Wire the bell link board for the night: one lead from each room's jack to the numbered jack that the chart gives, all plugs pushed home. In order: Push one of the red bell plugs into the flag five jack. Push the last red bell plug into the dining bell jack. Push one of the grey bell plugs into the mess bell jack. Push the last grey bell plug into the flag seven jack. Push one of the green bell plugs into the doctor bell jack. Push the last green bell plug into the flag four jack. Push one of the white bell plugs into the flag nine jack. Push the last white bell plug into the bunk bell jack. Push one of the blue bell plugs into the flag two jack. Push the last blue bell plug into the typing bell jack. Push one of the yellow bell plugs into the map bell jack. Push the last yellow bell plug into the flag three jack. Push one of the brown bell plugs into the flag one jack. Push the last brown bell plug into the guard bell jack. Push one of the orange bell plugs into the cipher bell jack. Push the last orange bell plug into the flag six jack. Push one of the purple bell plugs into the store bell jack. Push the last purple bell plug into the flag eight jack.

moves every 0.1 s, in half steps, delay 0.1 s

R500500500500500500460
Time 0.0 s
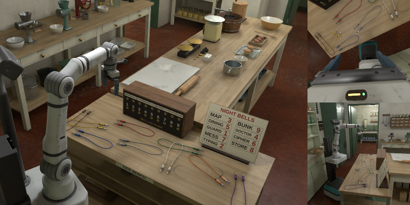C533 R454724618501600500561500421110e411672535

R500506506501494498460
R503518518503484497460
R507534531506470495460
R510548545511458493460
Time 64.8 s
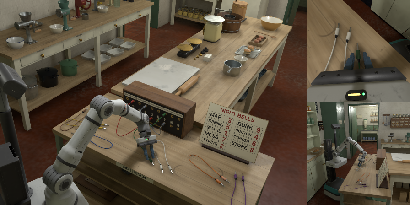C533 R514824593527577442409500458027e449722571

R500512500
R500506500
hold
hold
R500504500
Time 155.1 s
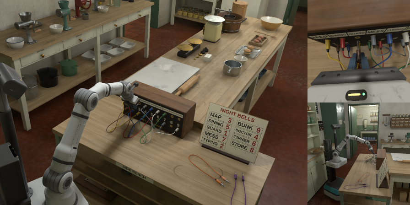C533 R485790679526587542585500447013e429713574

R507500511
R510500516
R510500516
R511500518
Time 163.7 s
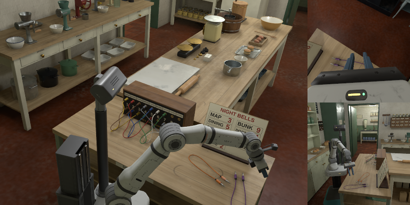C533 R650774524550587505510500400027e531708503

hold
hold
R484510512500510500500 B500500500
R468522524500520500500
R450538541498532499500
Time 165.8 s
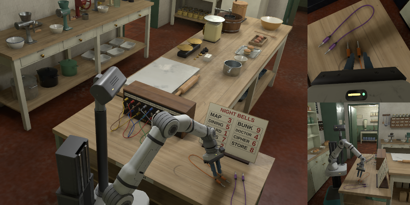C533 R606814559531586461422500438027e526714532

hold
R504514495
R507528492500498500500
R508536488500496500500
R505534489500496500500
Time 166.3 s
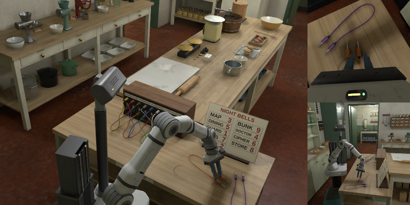C533 R607817558532586461422500437027e528716532

R505532491
R504528495
R501522498
R500514500
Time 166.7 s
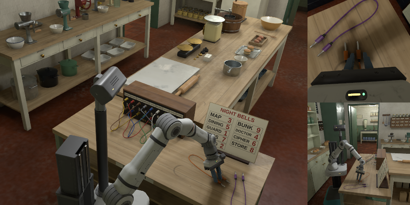C533 R608824556532586461423500436027e530718533

hold
hold
R500502500
R500500500499500502474
hold
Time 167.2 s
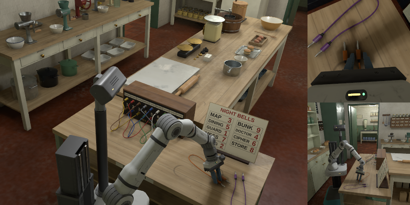C533 R608825556532586461423500436027e530718534

hold
hold
hold
hold
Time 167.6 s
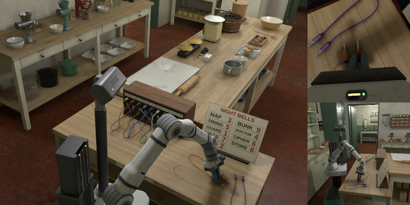C533 R608825556532587461423500436012e530718534

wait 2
R498478501500498500500
R493458508500494500500
R474450530502480499500
R453458553500466500500
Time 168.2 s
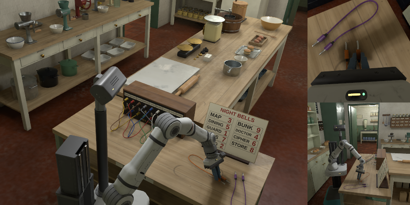C533 R606818559534587464427500431012e526714532

R434460572500452500500
R425460584500444500500
R422460587500442500500
R420462591501442502500
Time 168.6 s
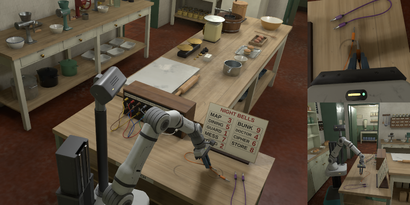C533 R591810576546586479458500409012e512707531

R420462591501442502500
R419460588500440500500
R419460590500440500500
R419462590501440502500
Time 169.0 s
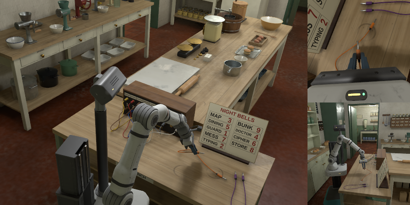C533 R574801595551586500501499400012e501702529

R420462591501442502500
R420462591502442501500
R419460590502440501500
R419460590501440502500
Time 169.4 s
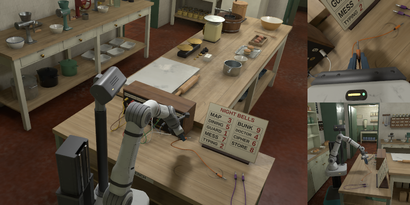C533 R556793614546586521542499409012e493699527

R419460590501440502500
R420462591502442501500
R429468583502448501500
R443478573500456500500
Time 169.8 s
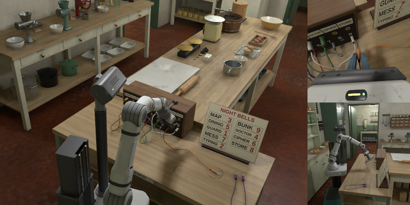C533 R540785632533586537575500434012e490699529

R468496557499468502500
R489514545501482502500
R505528533502492501500
R511530524
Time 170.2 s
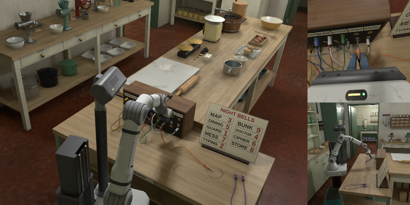C533 R536787642527587542585500447012e491703536

R510520516
hold
hold
hold
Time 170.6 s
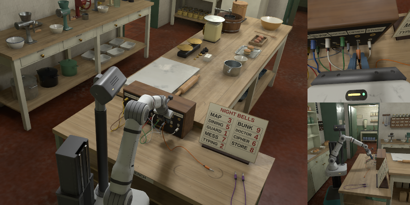C533 R537790644527586543585500447012e492704538

hold
hold
R503500505
R507500511499500502500
R510502516498500501500
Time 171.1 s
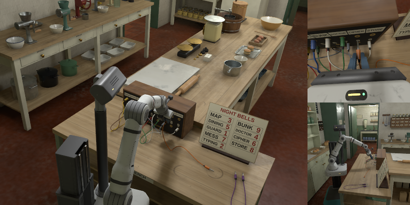C533 R537790645527587542585500447012e493705539

R510500516
R508500515
R510498516
R511500518
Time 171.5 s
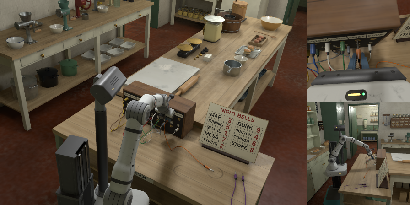C533 R539790648526587542585500447012e494706541

R512500522
R514500523
R517500528
R518498530
